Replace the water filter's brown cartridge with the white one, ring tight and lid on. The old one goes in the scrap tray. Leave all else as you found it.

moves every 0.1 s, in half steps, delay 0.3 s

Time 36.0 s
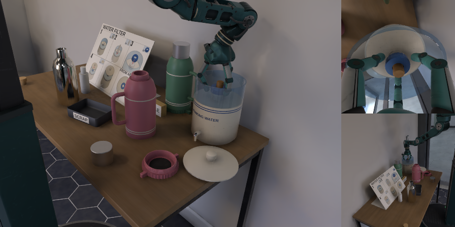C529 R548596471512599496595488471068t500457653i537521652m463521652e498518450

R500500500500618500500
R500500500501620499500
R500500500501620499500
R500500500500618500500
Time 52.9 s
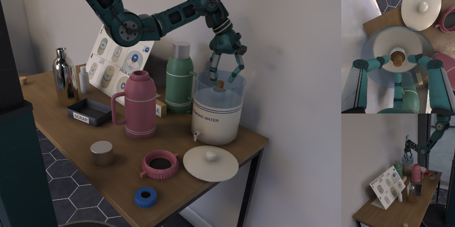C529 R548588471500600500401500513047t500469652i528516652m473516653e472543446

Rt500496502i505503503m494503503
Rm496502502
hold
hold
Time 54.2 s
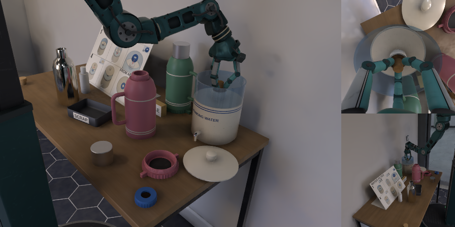C529 R548593471500600500401500513021t500481652i516509652m484509653e471544446

R500426500500492500500t500516492i479488487m522487486
R500400500500492500500t500518490i478487485m524486484
R496384501500492500500t500520488i475485482m527484481
R490380504t500523487i472484479m529483478
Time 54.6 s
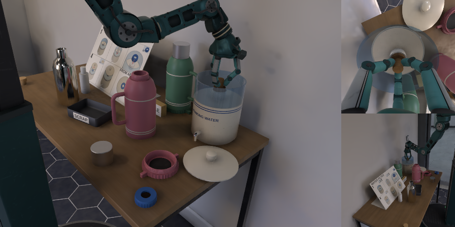C529 R548589471500600500401500511017t500483651i514508651m485509651e471544446

R474384514499494501500t500524486i471483478m531482477
R454394525499492501500
R429420539500486503500
R407448548500480503500
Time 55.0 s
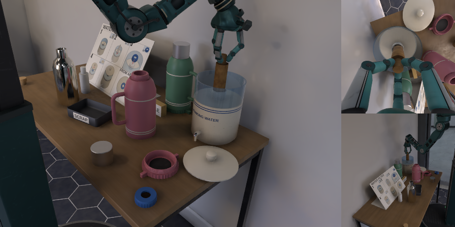C529 R547566471501600500400501506017t500483651i514508651m485509651e476540448

R395484555499476501500
R392512555499474501500
R393534554500474503500
R396548551500476503500
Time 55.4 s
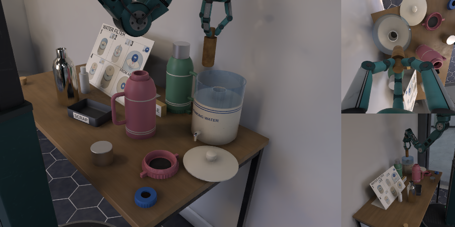C529 R534549479500600500400500497017t500483651i514508651m485509651e476538454

R399556545501482501500
R398558536501486501500
R395558527
R394558520500496500500
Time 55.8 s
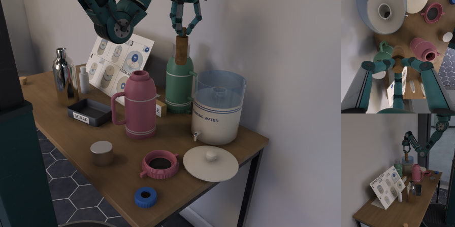C529 R512555490500600499402500478017t500483651i514508651m485509651e461545456

R392558513
R391558506
R392558502
R393558499500500503500
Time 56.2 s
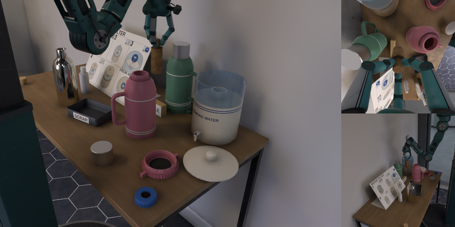C529 R490567497501600500404501472017t500483651i514508651m485509651e445552450

R391556494
R393556493
R393556493
R393556493
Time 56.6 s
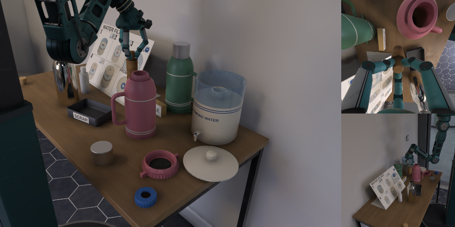C529 R467579497501600500404501472017t500483651i514508651m485509651e434556438

R398554493
R408548492
R431534495
R456522498
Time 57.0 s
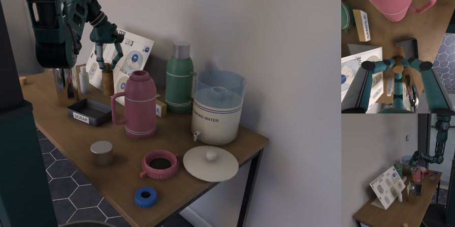C529 R445591496501600500404501472017t500483651i514508651m485509651e430556430

R479510501
R492504500
hold
hold
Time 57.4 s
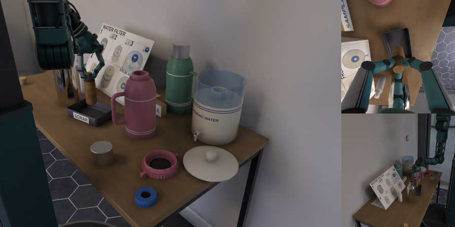C529 R430599495501600500404501472017t500483651i514508651m485509651e430556428

hold
R500516500
R500536500
R500554500
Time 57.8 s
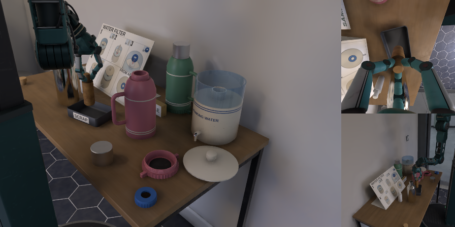C529 R428600495500600500404500472017t500483651i514508651m485509651e430556429

R500558500
R501548499
R501530499
R500514500
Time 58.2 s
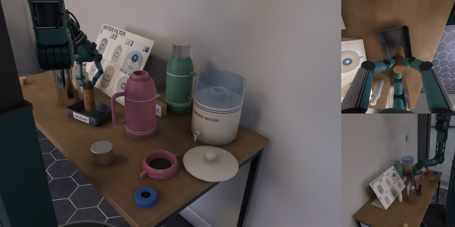C529 R428608495500600499404500472017t500483651i514508651m485509651e430556428

hold
hold
hold
Rt500513494i484491491m517490490
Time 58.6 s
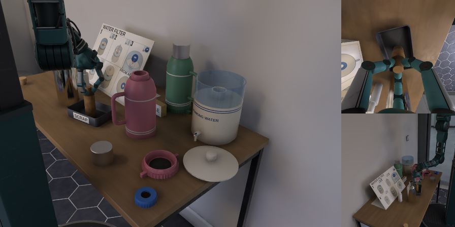C529 R429613495500600500404500472017t500483651i514508651m485508651e430556427

Rt500499500i499500500m501500500
Ri501500500m499500500
Rt500498500i501501500m499501500
R500502500i501501500m499501500
Rt500498500i502501500m498501500
Rt500490500i509505500m491505500
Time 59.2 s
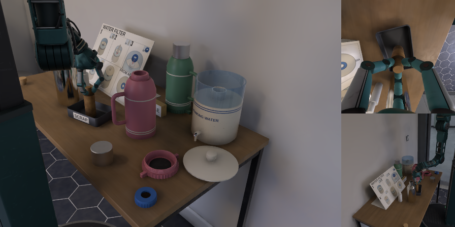C529 R428613495500600500404500472020t500481651i516509652m484509652e430556427

Rt500486501i512507500m488507500
Rt500489501i510506501
Rm494503501
hold
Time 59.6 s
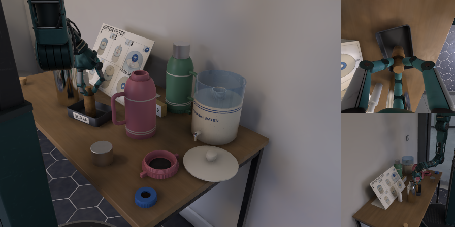C529 R428614495500600500404500472027t500478651i519511652m481511652e430556427

hold
hold
R500498500
R500490500500498500500
R500476503500496500500
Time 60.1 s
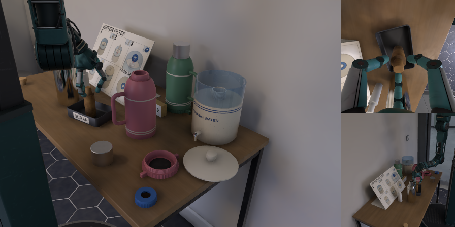C529 R428614495500600500404500472050t500467652i528516653m471517653e430556427

R498454510500492500500
R495428524500486500500
R492416544500482500500
R488418568500480500500
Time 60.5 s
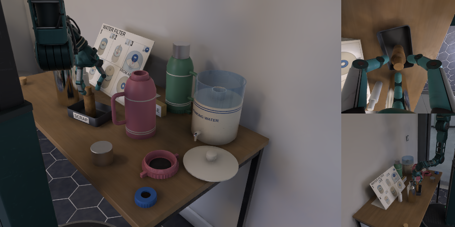C529 R428610495500600500405500470050t500467652i529516653m471517653e430556427

R483434589500480500500
R479450602500482500500
R473474607500482500500
R466498608500478500500
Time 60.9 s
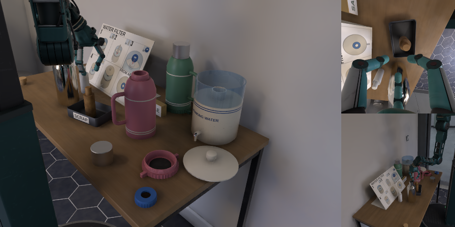C529 R427593506500600500409500458050t500467652i529516653m471517653e428556436

R459520604500474500500
R452534600503470500500
R451542590503468500500
R451546579501472501500
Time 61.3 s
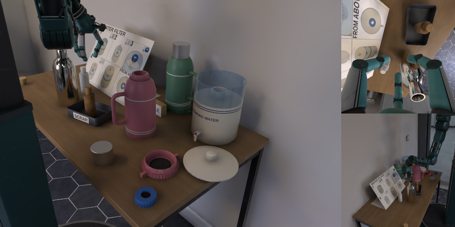C529 R421590529500600499417499445050t500467652i529516653m471517653e423551456

R458540560501478501500
R470528541504486501500
R483518522504492501500
R493510507
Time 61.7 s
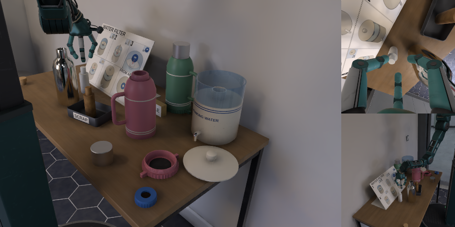C529 R411598547500600498430499429050t500467652i529516653m471517653e418544470

R499504501
hold
hold
R500500500
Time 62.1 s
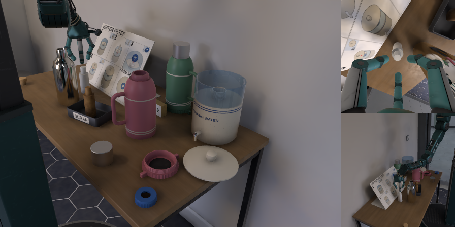C529 R408601551500600500434500425050t500467652i529517653m471517653e415540475

hold
R501506501t500505500i496497500m505497500
R504518501
R504534501
R501550501t500503499i496498498m505497498
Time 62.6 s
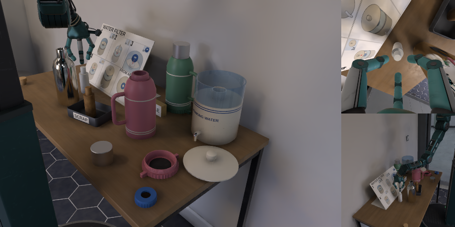C529 R408602551500600500434500425050t500467652i529516653m471517653e416540475

R500550500t500507498i491495497m509495496
R500536500t500501500i499500500m501500500
R500520500t500499501m498501501
R500510500
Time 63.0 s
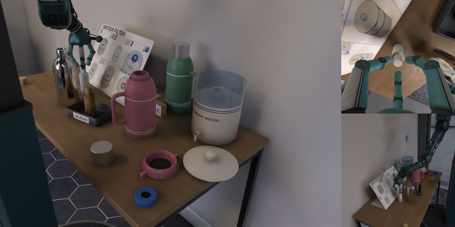C529 R409610552500600500434500425037t500473652i524514652m477513652e415539476

hold
hold
Rt500503500i498499500m502499500
Rt500508500i493496500m507496500
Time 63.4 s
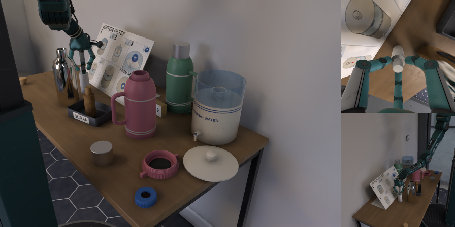C529 R409614552500600500434500425037t500473652i523513652m477513652e415538477

Rt500512500i490494500m510494500
Rt500508500i493496500m507496500
Rt500507497i491495496m509495496
Rt500515492i482489488m519489488
R500498500t500520488i475485482m526485482
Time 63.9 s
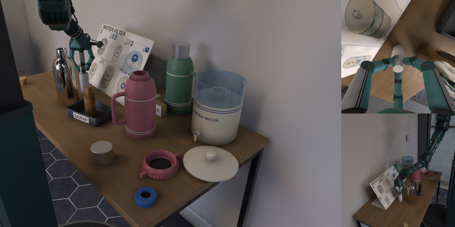C529 R408614552500600500434500425022t500482653i517510653m483510653e415538477

R501482499i476486484m525486483
R506462497t500521488i474485482m526485481
R519436487t500522487i473484480m528484479
R533418476t500524486i471483478m530483477
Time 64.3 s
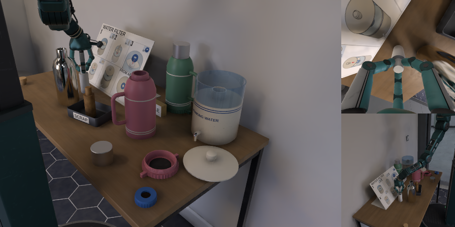C529 R409613552500600500434500425018t500484651i515509651m485509652e415538477

R553416462i470483478m530482477
R568422450
R580434442
R586444439
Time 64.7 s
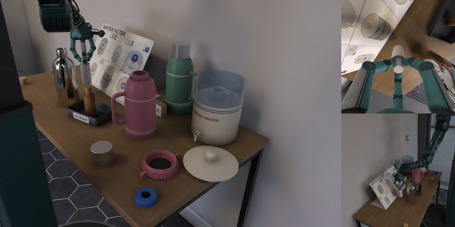C529 R413599548500600501434500425017t500484651i515509651m485509651e418543472

R591454436
R593460435
R593462435499502499500
R593462435499504499500
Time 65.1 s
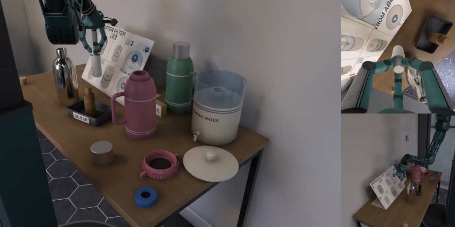C529 R430586536499600501434500425017t500484651i515509651m485509651e425549462

R596462438497508500500
R595460440497512500500
R595458443499518499500
R597456447499524499500
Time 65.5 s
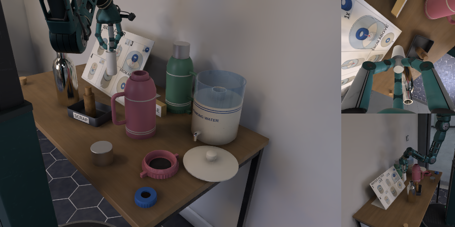C529 R449578522500600501432500426017t500484651i515509651m485509651e432553452

R598454455499528499500
R600450459499528499500
R601450463499528499500
R602450464499528499500
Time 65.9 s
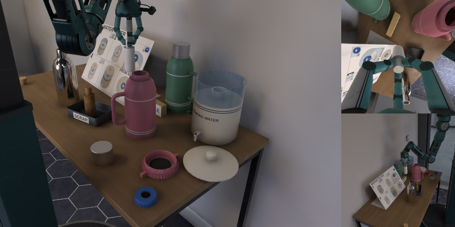C529 R469569510499600500423500437017t500484651i515509651m485509651e437553450

R605454462499528499500
R604460457499528499500
R602466453500528500500
R602470450500528500500
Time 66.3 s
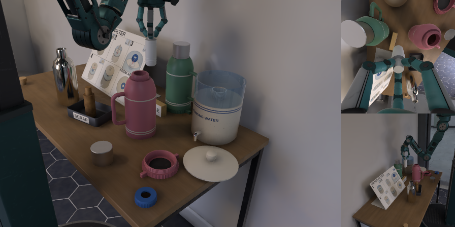C529 R490559502500600500411500453017t500484651i515509651m485509651e448550455

R604474446499530499500
R604478446499532499500
R603482445499532499500
R601488443500532497500
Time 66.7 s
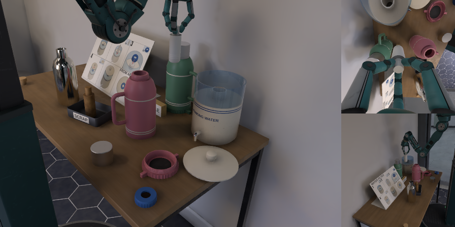C529 R512552492499600500404499473017t500484651i515509651m485509651e461544457

R600504442500528497500
R595524446500522497500
R574550458499514499500
R548568472499510499500
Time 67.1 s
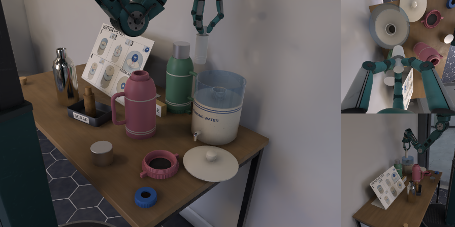C529 R533549480499600500400499495017t500484651i515509651m485509651e474538455

R524564488
R507544496
R500522500501500499500
R499510501
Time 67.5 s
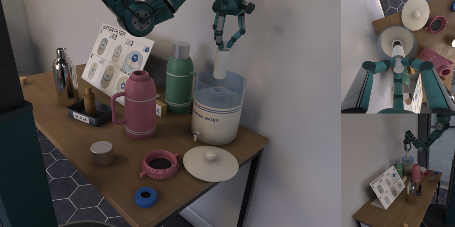C529 R547560471499600499400499506017t500484651i515509651m485509651e480537450

R500504500
hold
hold
R499498501
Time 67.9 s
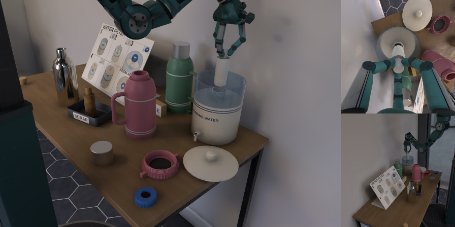C529 R548565471499600500400499506017t500484651i515509651m485509651e478538449

hold
hold
R500510500
R501522499
R500538497
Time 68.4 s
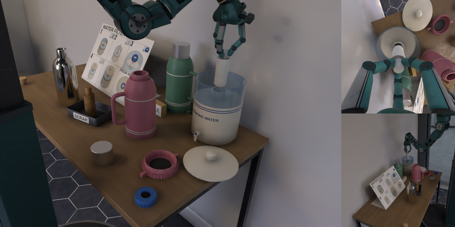C529 R548565471500600500400500506017t500484651i515509651m485509651e478539449

R500550500
R497574500
R500588500
R499588499
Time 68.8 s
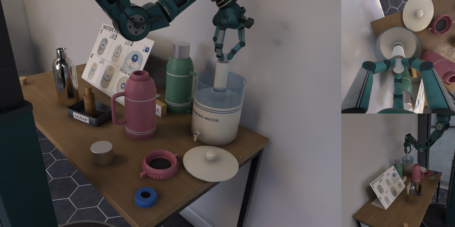C529 R548569471500600500400500506017t500484651i515509651m485509651e476540448

R499572499
R499550499
R500528500
R499512501
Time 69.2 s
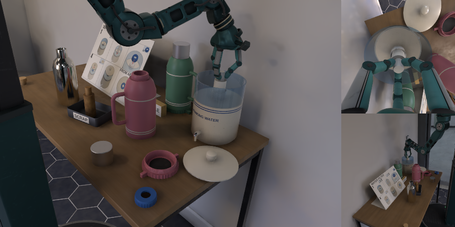C529 R548586471499600500400499506017t500484651i515509651m485509651e472543446

hold
R497504500
R500504500500500500500
Rt500518490i476487484m524486484
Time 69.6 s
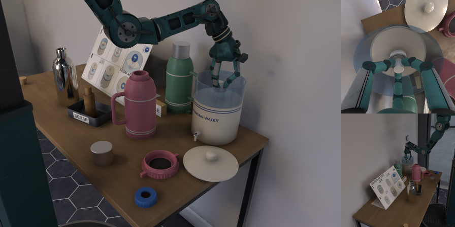C529 R548593471500600500400500506017t500484651i515509651m485509651e471544445

Rt500506497i491495496m509495496
Rt500499500i501500500m499500500
Rt500499500
Rt500498500i501501500m499501500
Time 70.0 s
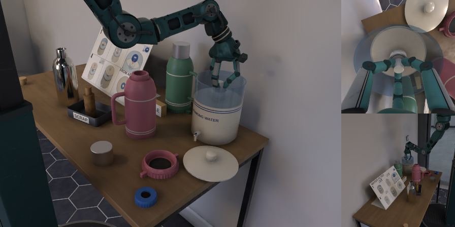C529 R548593471500600500400500506018t500484651i515509651m485509651e471544445

Rt500498500i501501500m499501500
Rt500494500i505503500m495503500
Rt500488500i511507500m489506500
Rt500483501i515509501m485508501
Rt500481501i517510501m483510501
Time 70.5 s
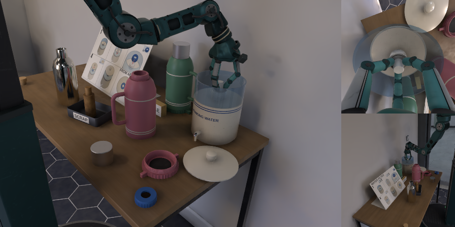C529 R548593471500600500400500506023t500481652i517510652m483510652e471544445

Rt500483501i515509501m485509501
Ri510506500
Rt500494500
hold
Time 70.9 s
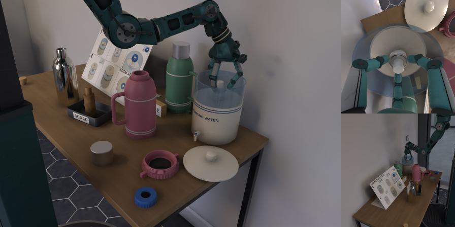C529 R548593471500600500400500506054t500464652i531518652m470518652e471544445

hold
R500498500
R500494500
R500480500500502500500
R497462497500504500500
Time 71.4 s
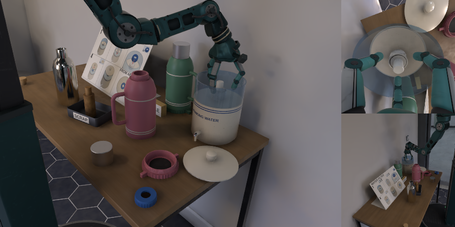C529 R548593471500600500400500506077t500453653i541524653m460523653e471544445

R489436486500506500500
R481420469500508500500
R461434440500508500500
R443464416499508501500
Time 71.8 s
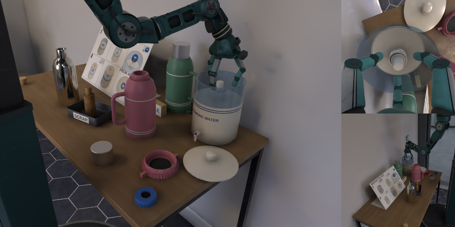C529 R548589471500600500400500507077t500453653i541524653m460523653e471544445

R435500402499510501500
R433524400499512501500
R433538400500516503500
R436542403499520501500
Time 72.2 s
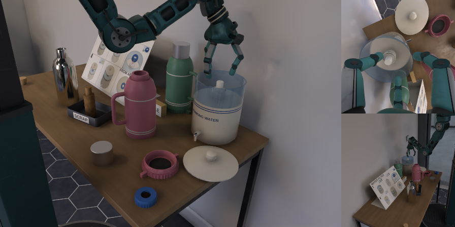C529 R540577460501600500401501513077t500453653i541524653m460523653e466547441

R436546406499524501500
R436546406499526501500
R438544404500526500500
R438544404500528500500
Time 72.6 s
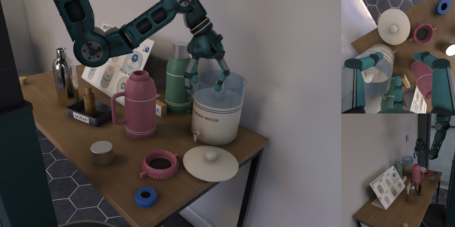C529 R526583439500600500403500524077t500453653i541524653m460523653e451554431

R435544404499530501500
R435544404497530500500
R437546407497530500500
R439552409497530500500
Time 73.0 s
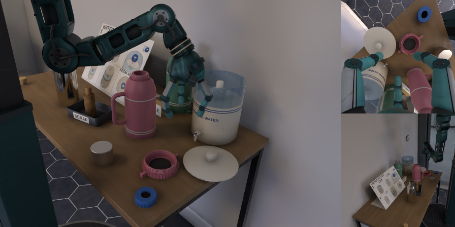C529 R513592420500600501409500542077t500453653i541524653m460523653e435556427

R444564414499528501500
R451578424499524501500
R464588443497518500500
R475590463497514500500
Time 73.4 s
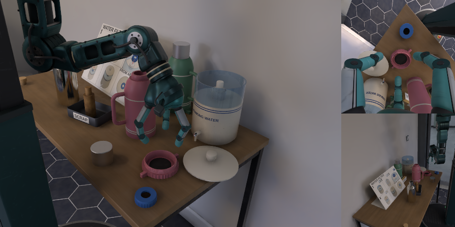C529 R499602400500600501421500561077t500453653i541524653m460523653e423556429

R487572481497508500500
R496548493497504500500
R500524497
R501510499
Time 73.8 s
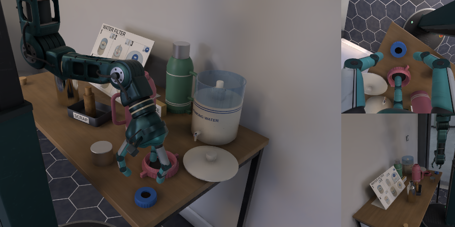C529 R491619388500600501431499572078t500453653i541524653m460523653e421556432

hold
R500500500500502500500
hold
R500500500500500500500
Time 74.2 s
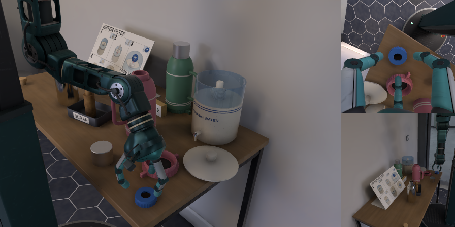C529 R490626387500600500432500573078t500453653i541524653m460523653e422556432

hold
hold
R500514500t500503500i498499500m502499500
R500528500i496498499m504498499
R501544501t500508499i490494499m510494498
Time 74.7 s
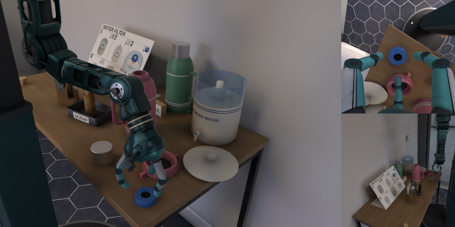C529 R490626387500600500432500574078t500453653i541524653m460523653e422556432

R501552501t500502500i498499500m502499500
R500544500t500499500i501501501m498501501
R500530500m495503501
R500516500t500498500
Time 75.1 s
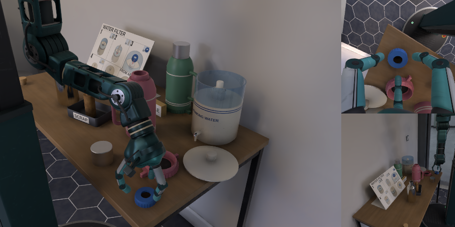C529 R490632387500600500432500574070t500456653i537522652m463521652e423556431

R500508500
hold
hold
Rt500503500i497498500m503498500
